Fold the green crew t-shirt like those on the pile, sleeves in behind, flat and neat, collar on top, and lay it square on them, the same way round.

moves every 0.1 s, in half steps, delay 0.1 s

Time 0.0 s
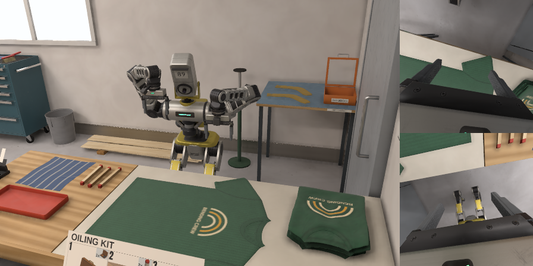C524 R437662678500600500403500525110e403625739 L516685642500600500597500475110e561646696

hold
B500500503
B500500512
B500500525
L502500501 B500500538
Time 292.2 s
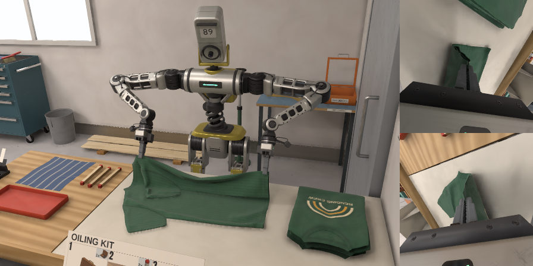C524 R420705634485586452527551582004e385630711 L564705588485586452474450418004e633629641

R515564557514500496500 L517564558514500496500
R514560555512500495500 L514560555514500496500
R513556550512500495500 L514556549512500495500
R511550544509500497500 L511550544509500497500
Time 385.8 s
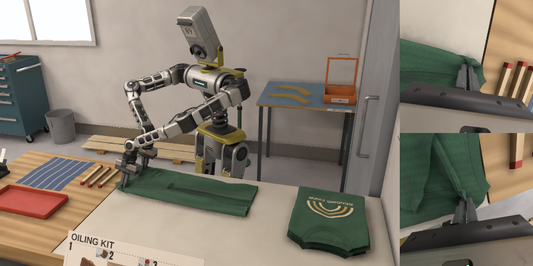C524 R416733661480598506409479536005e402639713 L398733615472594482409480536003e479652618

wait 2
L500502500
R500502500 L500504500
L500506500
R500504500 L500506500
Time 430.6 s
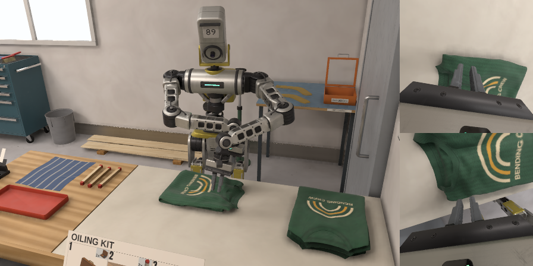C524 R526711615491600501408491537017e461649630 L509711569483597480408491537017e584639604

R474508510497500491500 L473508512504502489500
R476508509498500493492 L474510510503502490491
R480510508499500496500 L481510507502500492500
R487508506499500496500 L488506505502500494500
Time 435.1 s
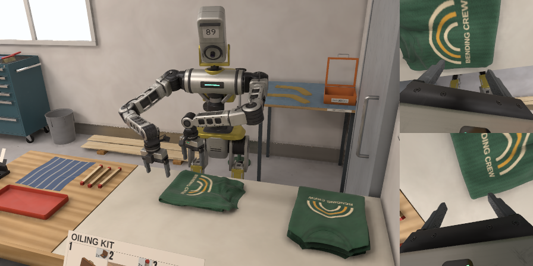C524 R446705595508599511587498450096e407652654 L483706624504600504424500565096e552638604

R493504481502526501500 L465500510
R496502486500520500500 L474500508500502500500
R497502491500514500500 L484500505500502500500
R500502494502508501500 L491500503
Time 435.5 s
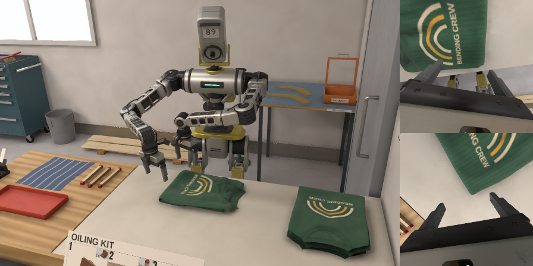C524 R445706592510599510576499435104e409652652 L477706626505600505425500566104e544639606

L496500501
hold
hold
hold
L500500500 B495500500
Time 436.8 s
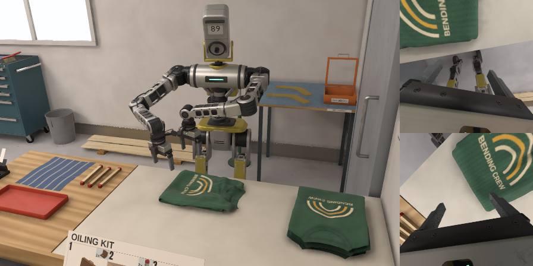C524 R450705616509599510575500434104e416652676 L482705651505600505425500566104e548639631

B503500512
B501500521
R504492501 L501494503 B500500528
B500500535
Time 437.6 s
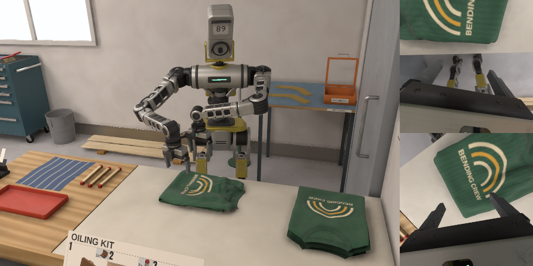C524 R470705604507599512585500448104e425652659 L495705644504600506415500552104e562639636

B500500566
B500500571
R503500499 B500500575
R502500501 B500500578
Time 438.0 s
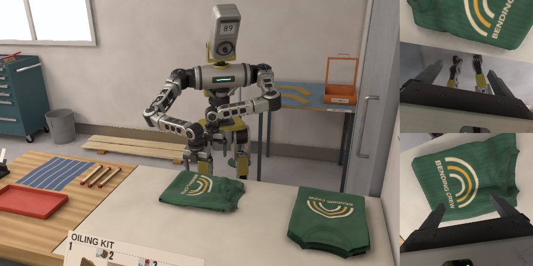C524 R496705596505599513594500466104e439652642 L512705641502600507406500534104e579639646

B500500581
B500500583
B500500584
B500500584
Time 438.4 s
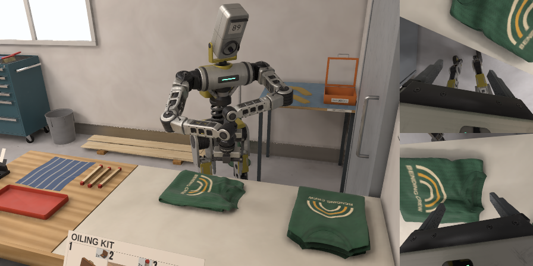C524 R528705594501599514599500490104e461652625 L532705641501600507401500510104e596639662

B500500584
B500500584
B500500582
B500500579
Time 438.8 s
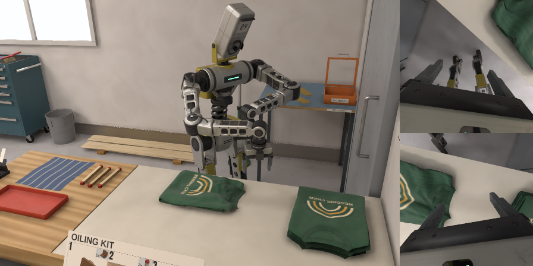C524 R560705600498599514599500515104e488652613 L553705646499600507401500485104e609639682

B500500576
B500500573
B500500568
B500500563
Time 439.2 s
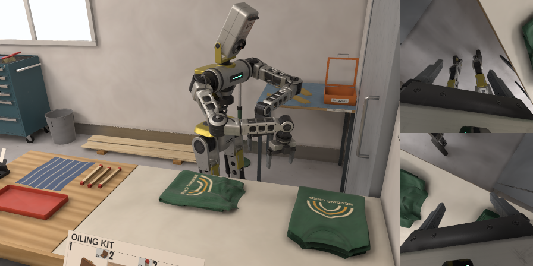C524 R587705612495599513593500537104e515652608 L570705655497600507407500463104e617639704

B500500558
B500500552
B500500545
R499500497 B500500538
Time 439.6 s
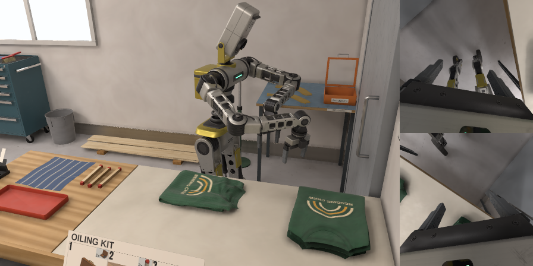C524 R605705624493599512586500552104e535652609 L581705664496600506415500448104e619639721

B500500531
B500500524
B500500516
R498504499 L499504497 B500500508
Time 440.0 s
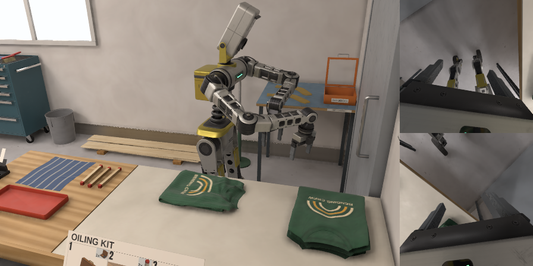C524 R613705632492599511581500559104e546652611 L586705670496600506419500441104e619639730

B501500499
B503500490
B506500480
B509500470
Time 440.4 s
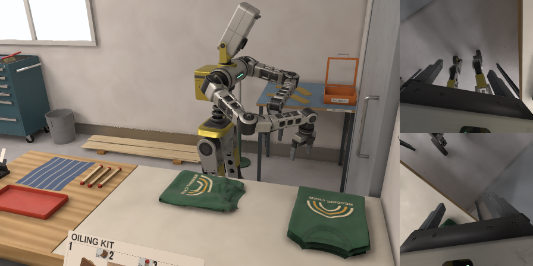C524 R613706630492599511582500558104e547652610 L585705668496600506419500442104e619639730

R499496497 L501496498 B511499460
B513499451
R499498497500502500500 B516499443
L498500499500502500500 B518499436
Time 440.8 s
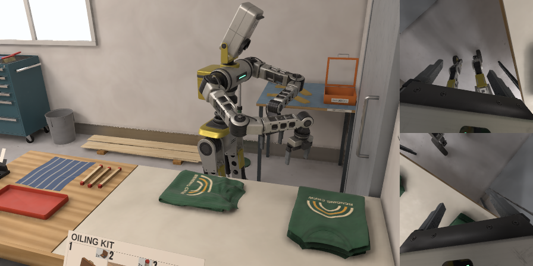C524 R604705617494599512588500547104e537652606 L582705658497600506412500453104e623639716

B520499431
B521499426
R498500499 B522499422
B523498419
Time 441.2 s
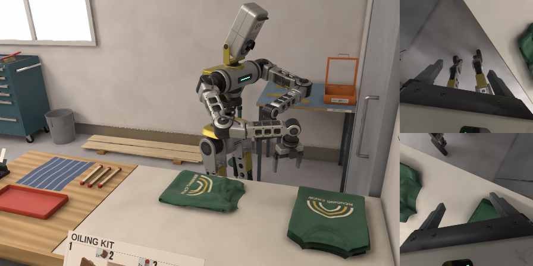C524 R587705597496599513596500527104e520652601 L574705642498600507404500473104e626639692

B523498418
B523498419
B522498420
B521498423
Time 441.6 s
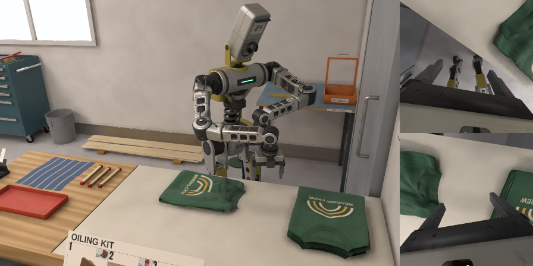C524 R562705580500599514600500502104e498652600 L561705627500600507400500497104e624639662

B520499427
B519499433
B517499439
B515499446
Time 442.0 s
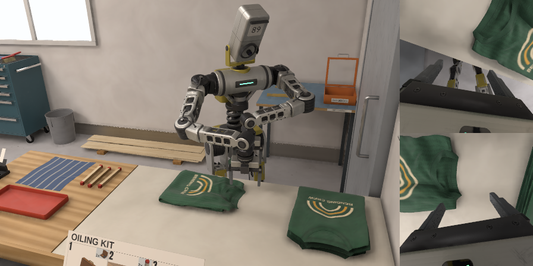C524 R538705570503599514598500481104e479652603 L547705616501600507402500518104e615639637

B513500455
R502500501 B511500464
L502500501 B508500473
B504500483
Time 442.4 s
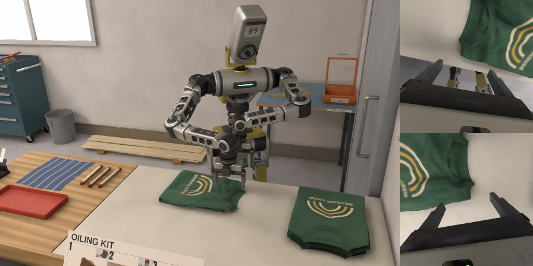C524 R523705567504599513595500469104e468652607 L537705611502600507405500531104e607639622

R502504501 L502504501500498500500
hold
hold
hold
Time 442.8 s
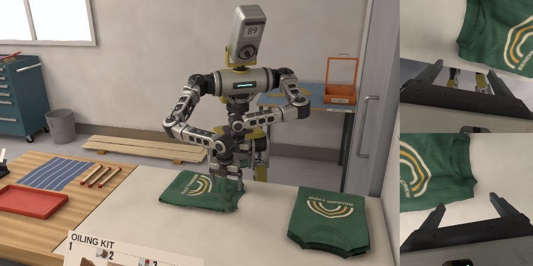C524 R521706567504599513594500467104e466652609 L536705611502600507405500532104e605639619

hold
R499502502 L498502499
R497506501 L498506499500502500500
R495514503501502498500 L496514499
R492520504501504498500 L495520496499504497500
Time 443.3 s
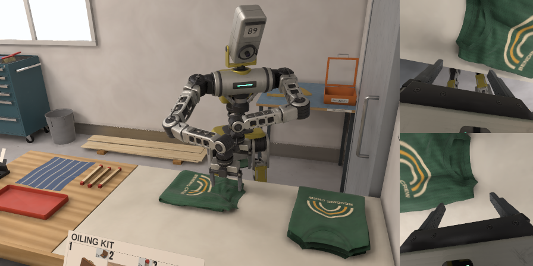C524 R521707567505599513594500467104e466652609 L536706611502600507405500533104e605639619

R492524504501504498500 L493524496
R492526504 L491526495498504499500
R494528504501504498500 L493528496500504500500
R497528503 L494528498500504500500
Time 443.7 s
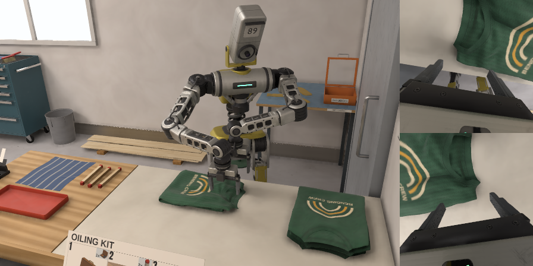C524 R519712568506599513594499465104e464654610 L534712610504600506406501535104e602642619

R496528501499504497500 L496528499499504497500
R497528501 L499528497499504497500
R497528501501502498500 L498528499
R500526500501502498500 L498528499500502500500
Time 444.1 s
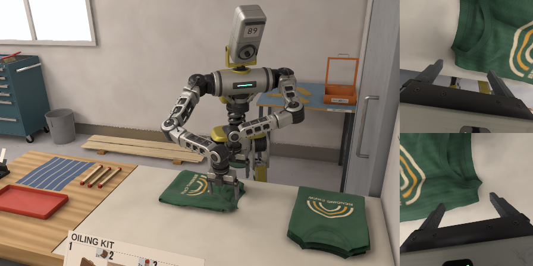C524 R518718568508599513593497462104e463657612 L534718609505600506407503538104e599645620

R499528502 L500528500
R500528500 L500528500
R500528500 L500528500498500499500
R500526500 L500526500
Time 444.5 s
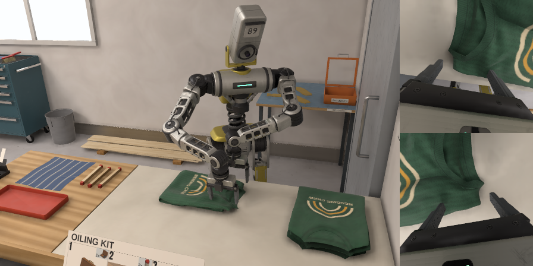C524 R518724568509599513592497462104e464659613 L533724609505600506408503538104e598648621

R500526500 L500526500
R500524500 L500522500
R500518500 L500516500
R500510500 L500512500
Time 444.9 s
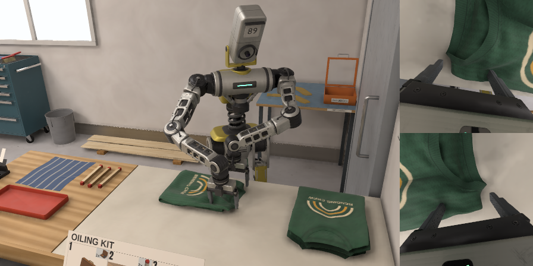C524 R518729568509599513592497462104e466661613 L534729609506600505408503538104e597650622

R500504500
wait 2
R500502500
R500504500 L500502500
R500506500 L500504500
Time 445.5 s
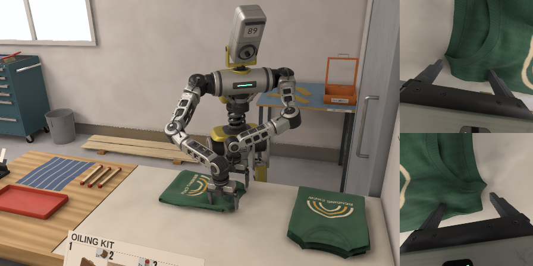C524 R518730568509599513592497462104e466662613 L534730609506600505408503538104e597651622

R500506500 L500506500
L500506500
R500502500499500497500
R500502500 L500504500
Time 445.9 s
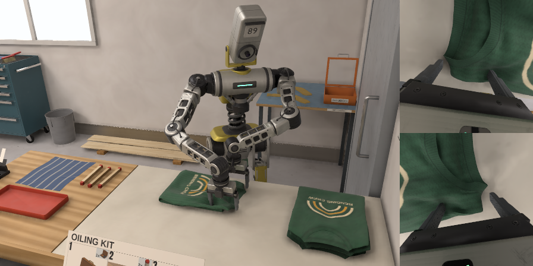C524 R518731568509599513592497462104e466662613 L534731610506600505408503538104e596652623

R500504500
R500504500500500500500 L500504500
hold
R500502500
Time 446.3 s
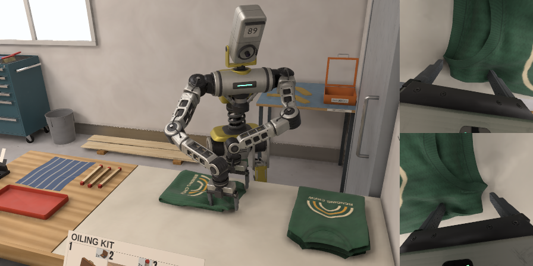C524 R518731568509599513592496462104e466662614 L533732610506600505408503538104e596652623

L500502500
hold
R500502500
L500502500
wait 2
R500504500501500503500 L501502498502500501500
R500506500503500505500 L501506498503500505500
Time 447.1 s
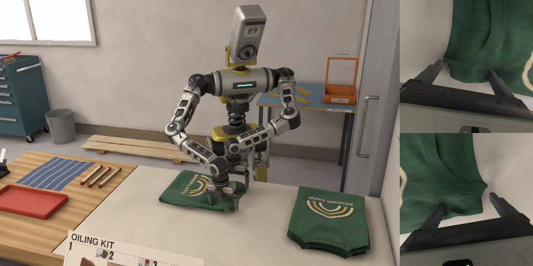C524 R518732568509599513592497462104e466662614 L533732610505600505408503538104e596652623

R501508498504500508500 L502508501504500508500
R500508500503500509500 L502506501503500509500
R500506500503500509500 L500506500503500509500
R500506500503500509500 L500506500503500509500
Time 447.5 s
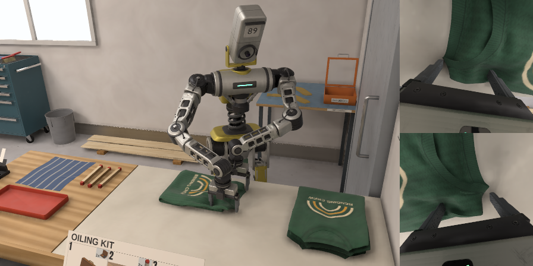C524 R518733568503599516592504462104e470662612 L534733609499600508408496538104e599654623

R500506500504500508500 L500504500504500508500
hold
R500502500499500502492 L500504500501500503492
R500500500
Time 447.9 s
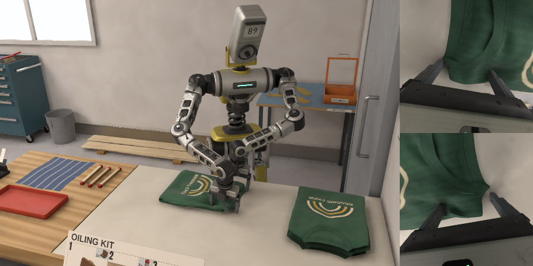C524 R518734568498598518592509462104e473662611 L534734610494599510408491538104e602655624

R502500501500500500491 L500504500500500500492
R503500499502500501500 L500506500500500500500
R501502498501500503492 L500504500501500503492
L502506501
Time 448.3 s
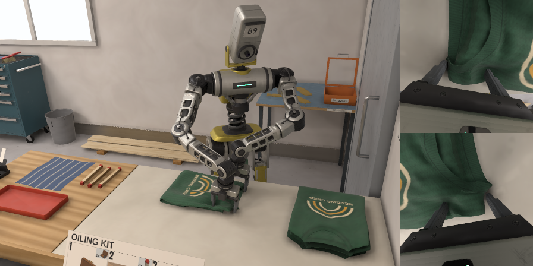C524 R519733568497598519592510462080e474662611 L533734610493599510408490538080e602655624

R500504500499500502492 L502506501501500503492
R500504500501500503500 L502506501501500503500
R501504498501500503492 L502506501503500503492
R503504499501500503500 L502506501503500503500
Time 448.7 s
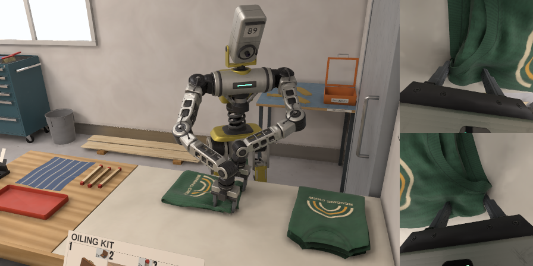C524 R518734568494598519592513462065e475662610 L533734610491599511408488538064e603655624

R500504500501500503491 L502504501503500505492
R500504500503500505500 L500506500503500505500
R500504500503500505492 L500506500503500505492
R500506500503500505500 L500506500503500505500
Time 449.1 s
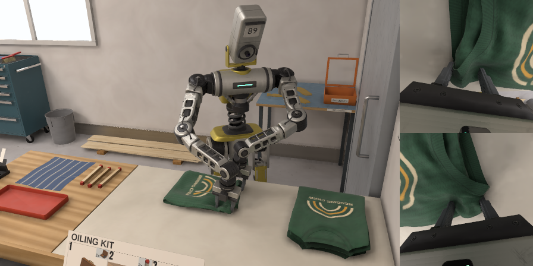C524 R519734568491597520591516462048e477662610 L534734610488599512409484538048e604656624

R500506500502500507492 L500504500504500508492
R498506499504500508500 L500506500503500509500
R498506499504500508492 L500504500503500509490
R498506499503500509500 L500506500506500508500
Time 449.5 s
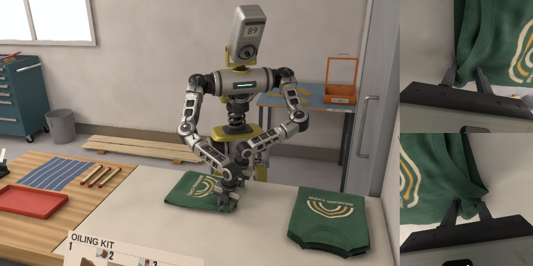C524 R519734568487597523590521463032e481661609 L534734609483598514410479537032e607657625

R500504500502500507492 L500504500504500508493
L500502500
R498504499501500503492 L499502502502502501490
hold
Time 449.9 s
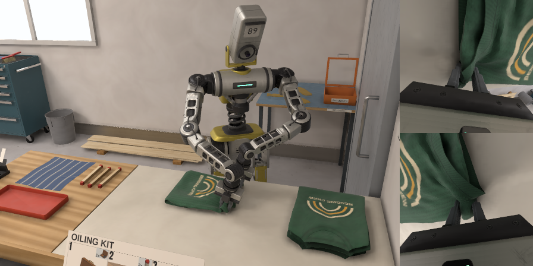C524 R519734568483596524589525463018e484661608 L534734610479596516411474537018e609658625

R500502500500500500491 L500504500500500500491
R500504500
R500506500498500499494 L502508501501500498493
R500506500500500500494 L502508501501500498493
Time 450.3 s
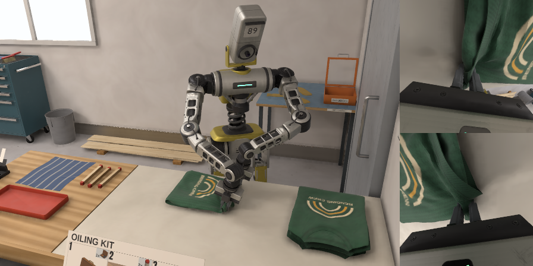C524 R519734568482595524589526463010e484661608 L533733609478596516411474537012e609658625

R500506500500500500495 L502508501501500498494
R501506498501500498495 L504508501499500497494
R501506498499500497495 L504508501499500497494
hold
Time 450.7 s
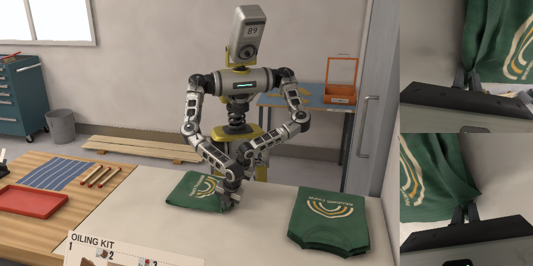C524 R519734568482595525589526463010e484661608 L533733610478596516411474537011e609658625

hold
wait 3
R500502500 L504504499
R500496500499500497500 L504500499499500496500
R499488497496500492500 L504492499499500491500
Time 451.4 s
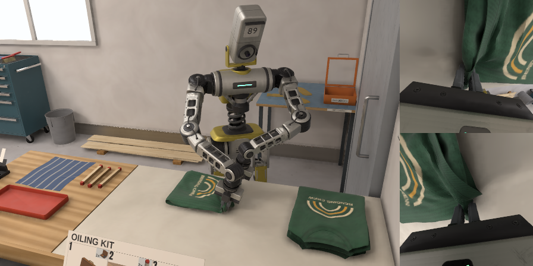C524 R519734568483595524589526463009e484661608 L533733609478596516411474537011e609657625

R499480497497502491500 L504484501497500489500
R498474499497502491500 L502478501495502488500
R500470500495500490500 L502474501495502488500
R501470498495500490500 L502472501495500490500
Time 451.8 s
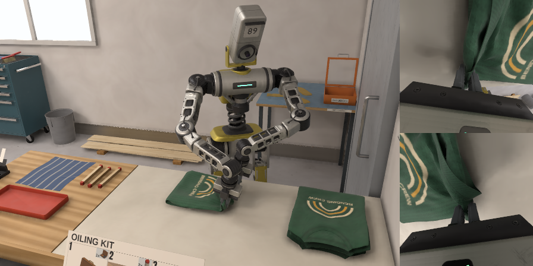C524 R518730568488597522590520462009e478660608 L534730609485598514410481538010e607654624

R500470500495502490500 L502470501497500491500
R500470500497502491500 L502470501497502489500
R498470499497502491500 L500468500495502488500
R498468499495502490500 L500468500495502490500
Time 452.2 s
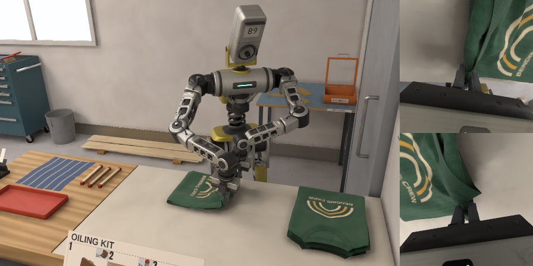C524 R519723568495598518591512461009e471658609 L534724609493599511408489539010e605650622

R498468499495502490500 L503470499495502490500
R500470500497502489500 L502470501497502489500
R500470500497502489500 L500468500497502489500
R498468499495500490500 L500468500495502490500
